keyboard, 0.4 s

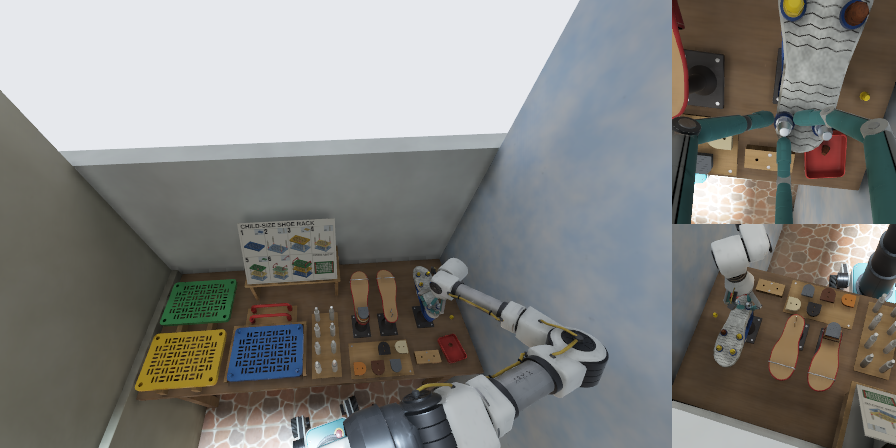R 408 1083 464, 0 100 0, 95 0 -33, 23, tips 0 -18 199, 15 9 199, -16 9 199. Base. Camera 2033, 0 75 66, 100 1 0

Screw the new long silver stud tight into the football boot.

> r3 q25
